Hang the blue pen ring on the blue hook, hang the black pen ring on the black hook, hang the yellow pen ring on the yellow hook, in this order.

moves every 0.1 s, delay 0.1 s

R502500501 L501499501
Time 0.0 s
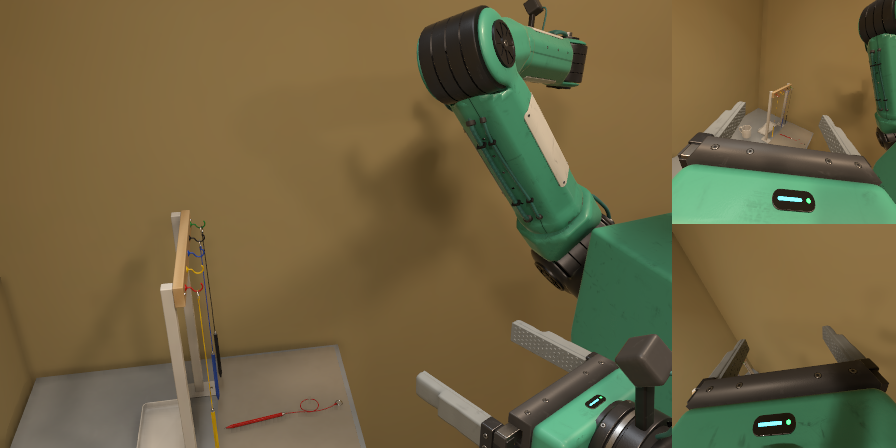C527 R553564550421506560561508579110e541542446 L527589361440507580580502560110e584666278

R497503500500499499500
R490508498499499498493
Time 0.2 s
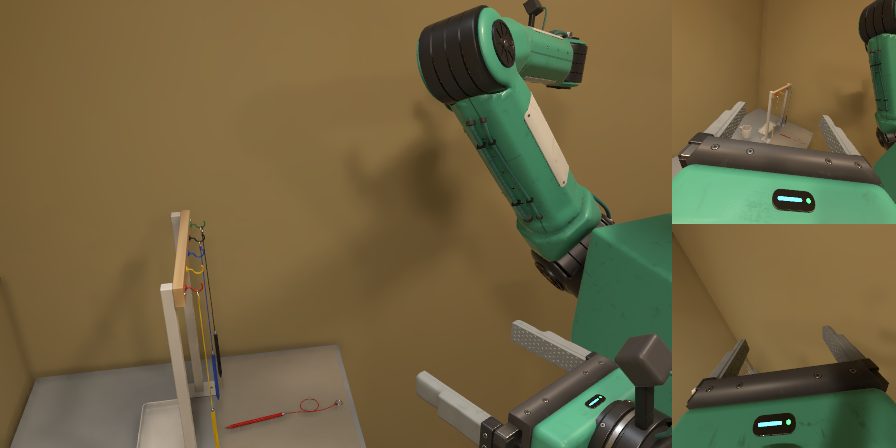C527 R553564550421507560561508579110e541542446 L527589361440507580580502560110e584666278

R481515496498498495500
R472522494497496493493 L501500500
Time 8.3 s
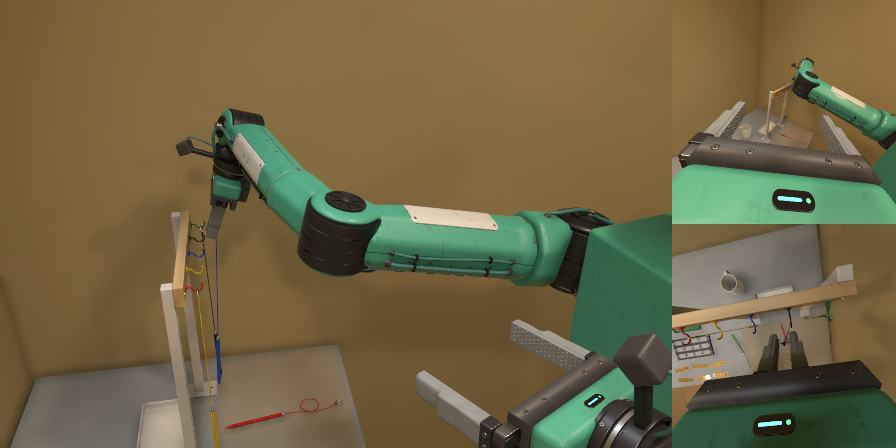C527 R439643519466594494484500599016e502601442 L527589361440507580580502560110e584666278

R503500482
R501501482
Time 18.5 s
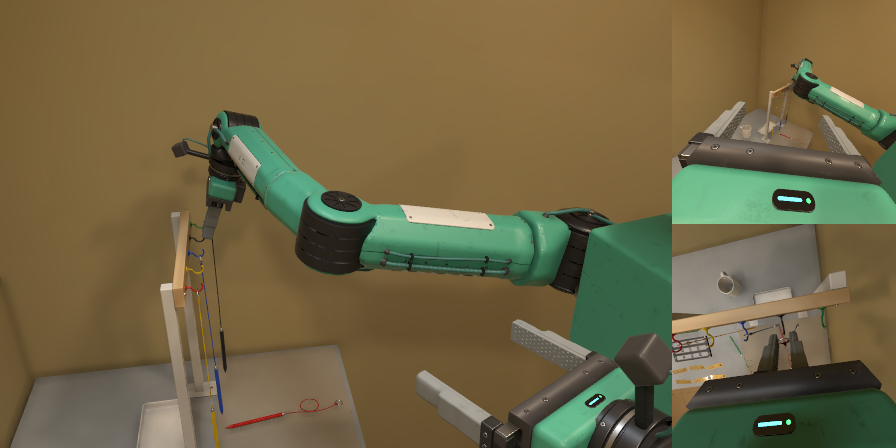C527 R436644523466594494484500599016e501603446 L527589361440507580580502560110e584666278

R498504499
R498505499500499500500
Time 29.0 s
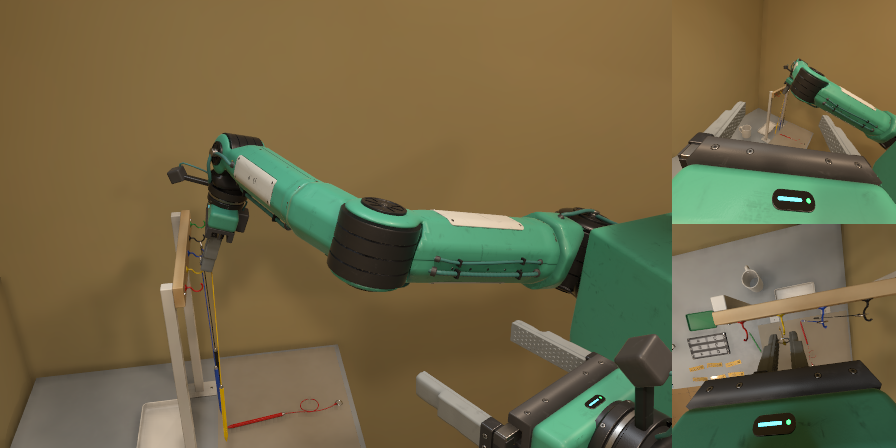C527 R441645493466594495484500599016e513593420 L527589361440507580580502560110e584666278

R501499500
hold
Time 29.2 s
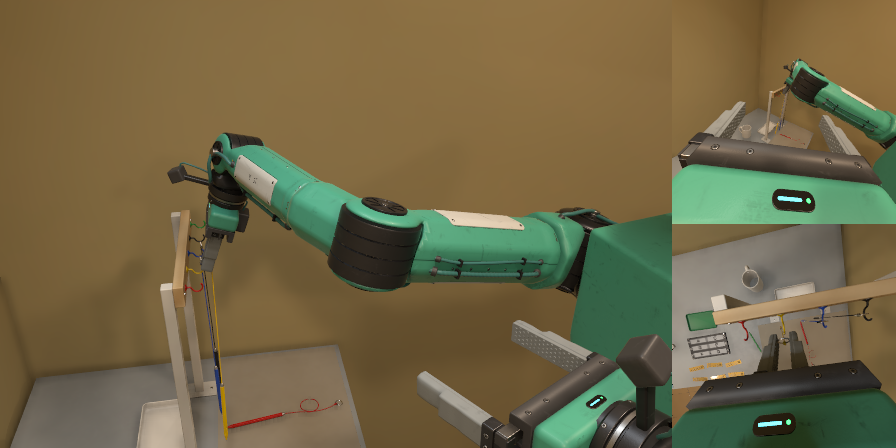C527 R441645493466594495484500599016e513593420 L528589361440507580580502560110e584666278

hold
hold
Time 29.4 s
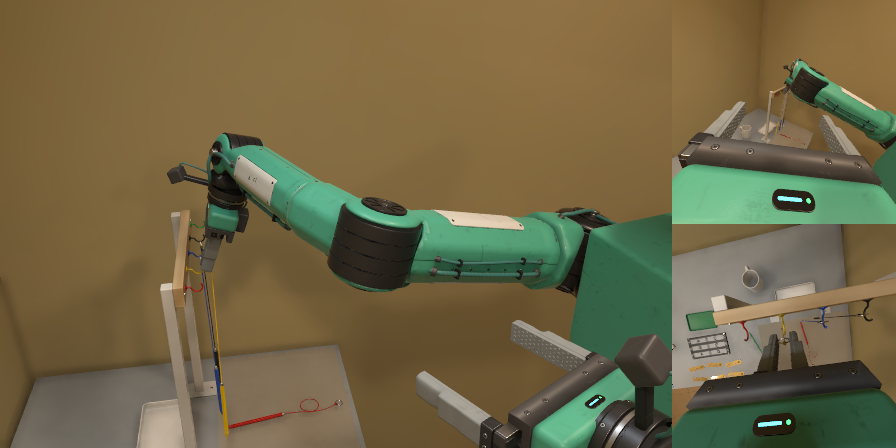C527 R441645493466594495484500599016e513593420 L527589361440507580580502560110e584666278

hold
R500502501
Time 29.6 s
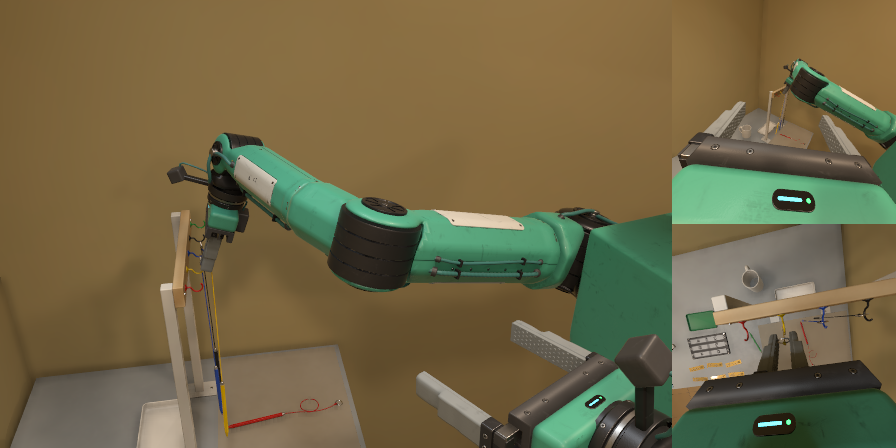C527 R441645493466594495484500599016e513593420 L527589361440507580580502560110e584666278

R498504501
R497505500
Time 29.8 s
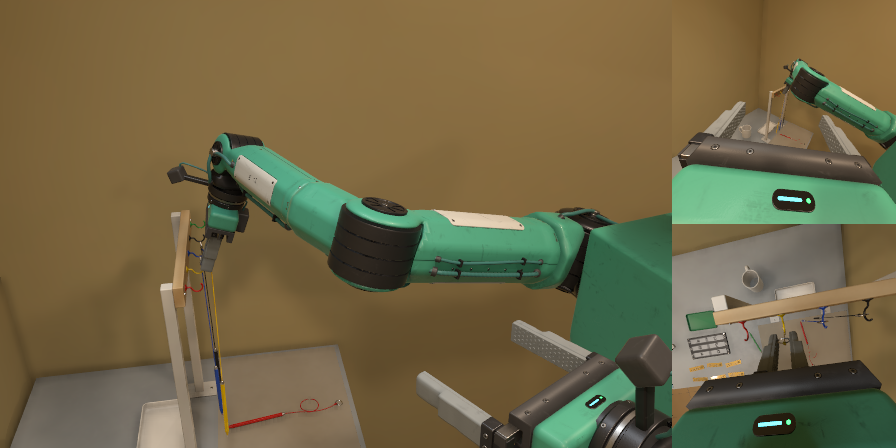C527 R441645493466594495484500599016e513593420 L528589361440507580580502560110e584666278

R497505500
R498505500
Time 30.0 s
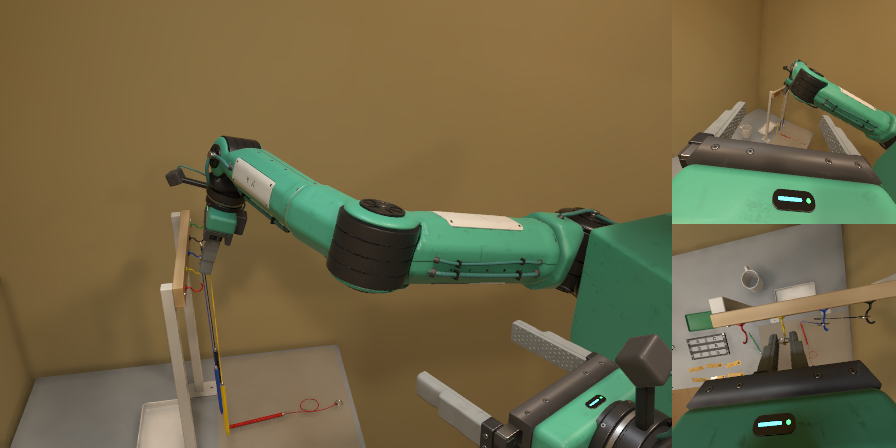C527 R440646493466594495483500599016e512594421 L527589361440507580580502560110e584666278

R499504500500500501500
R500504500499500505500
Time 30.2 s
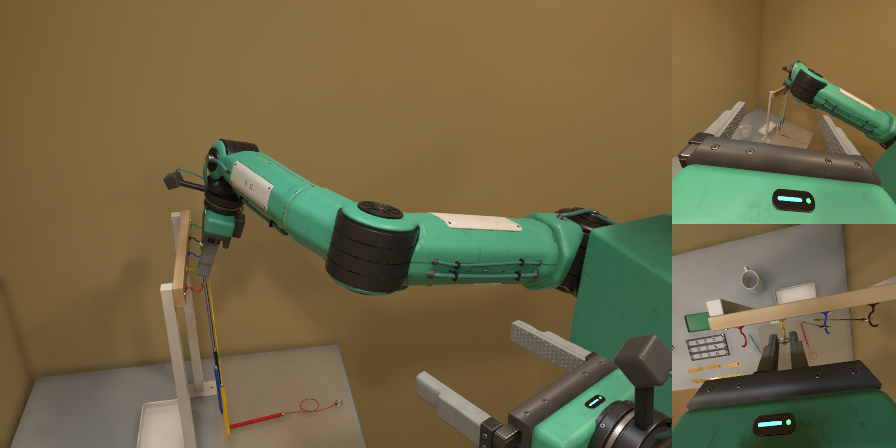C527 R439648493466594495483500599016e512595421 L527589361440507580580502560110e584666278

R500504500498500509500
R499503500498500514500
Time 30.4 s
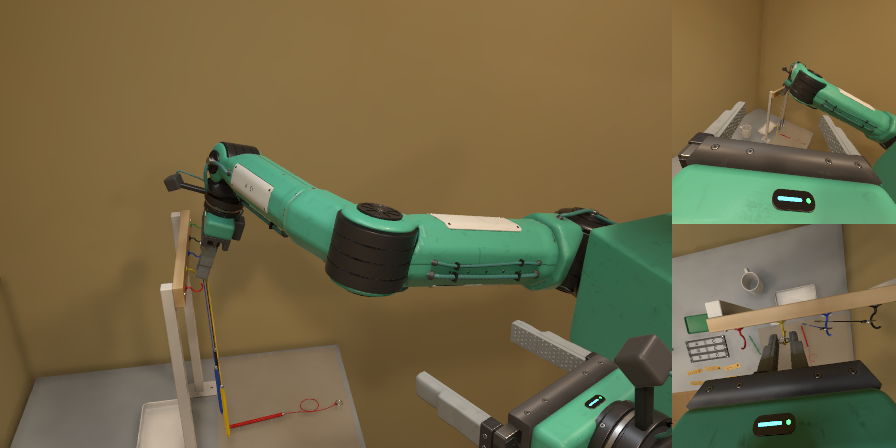C527 R439649493464593494483500599016e512595420 L527589361440507580580502560110e584666278

R498502500498500517500e505496494
R498501501497500518500
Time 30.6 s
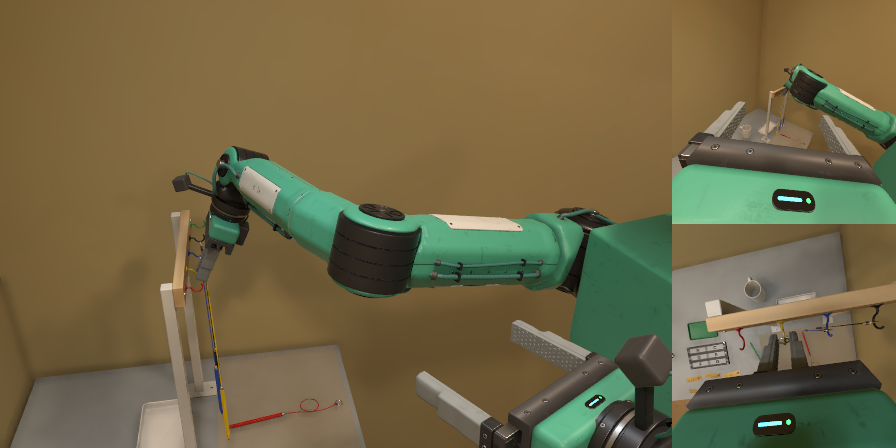C527 R438650492455589492483500599016e513595419 L527589361440507580580502560110e584666278

R498501500497500519500
R497502500497500519500
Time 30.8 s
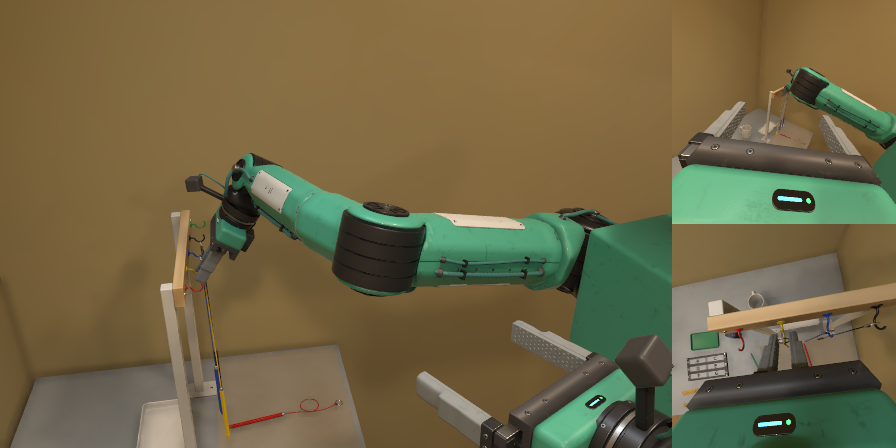C527 R437650492443582491483500599016e514593418 L528589361440507580580502560110e584666278

R497502500497500519500
R498501500497500517500
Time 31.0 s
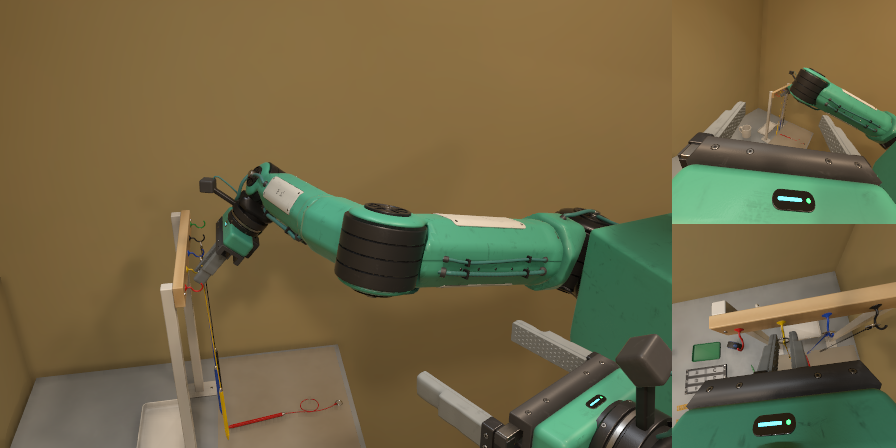C527 R436650492433573489483500599016e514594417 L528589361440507580580502560110e584666278

R499500500497500514500
R501499501498500508500
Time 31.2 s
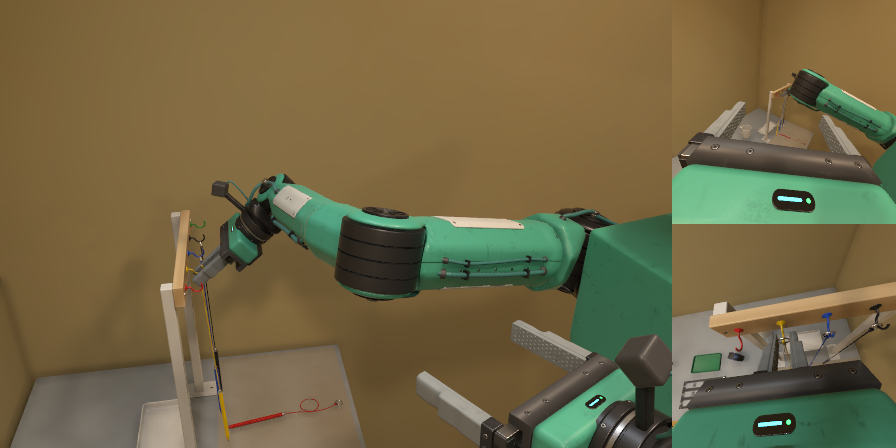C527 R435651492422561487483500599016e514595417 L527589361440507580580502560110e584666278

hold
R501499500500500501500
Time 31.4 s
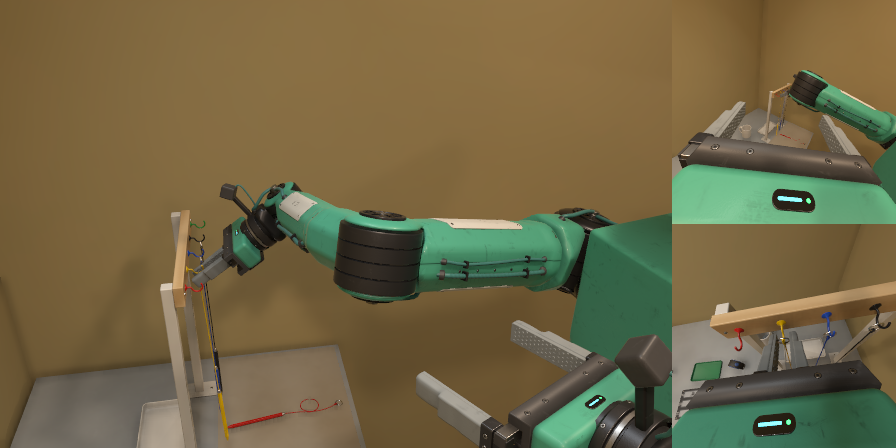C527 R435651492420558486483500599016e514596417 L527589361440507580580502560110e584666278

hold
hold
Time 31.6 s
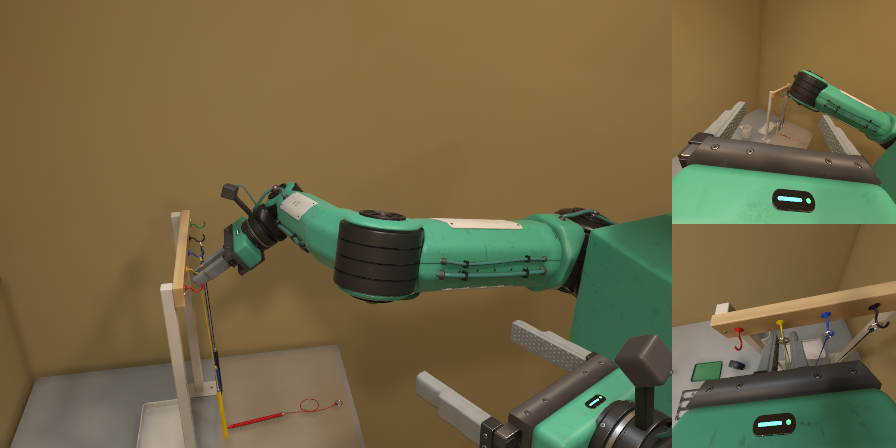C527 R435651492419557486483500599016e514596417 L527589361440507580580502560110e584666278

hold
R501499501500500500518
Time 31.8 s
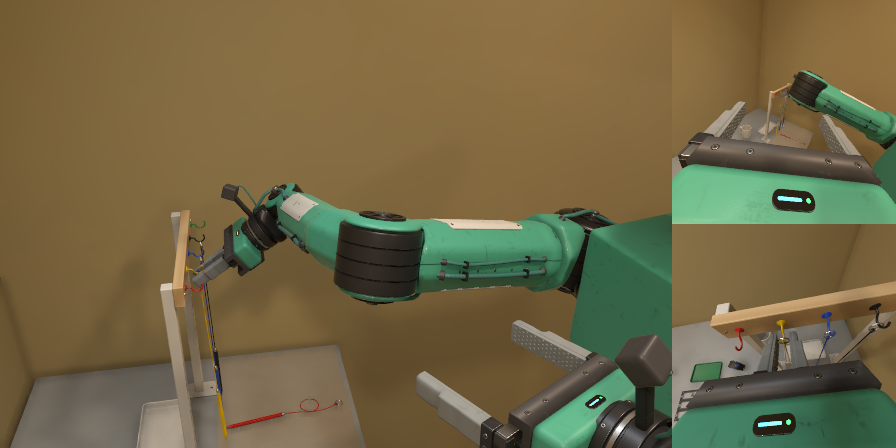C527 R435651492419557486483500599016e514596417 L527589361440507580580502560110e584666278

hold
hold
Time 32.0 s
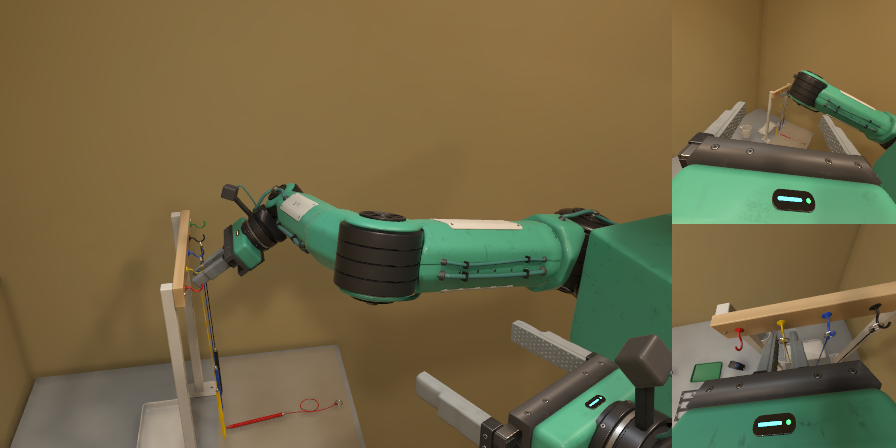C527 R435651492419557486483500599034e514596417 L527589361440507580580502560110e584666278

hold
R502499501
